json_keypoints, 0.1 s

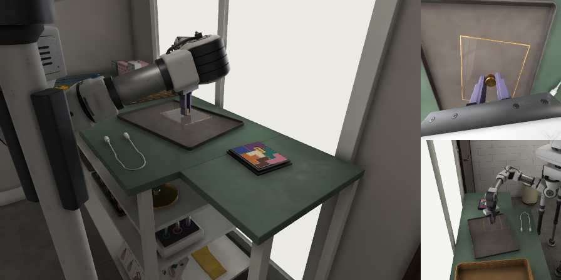R 746 -123 70, -1 0 -100, -98 18 1, 21. Base. Camera -143 -457 403, 87 23 -43, 27 -96 3
{"arm": {"points": [746.8, -123.2, 189.8, 765.9, -127.0, 69.7, 726.0, -119.6, 70.0]}, "base": [0.0, 0.0, 0.000]}

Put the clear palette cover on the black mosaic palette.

{"arm": {"points": [726.1, -164.2, 211.1, 740.9, -166.6, 91.0, 709.7, -159.7, 91.2]}}
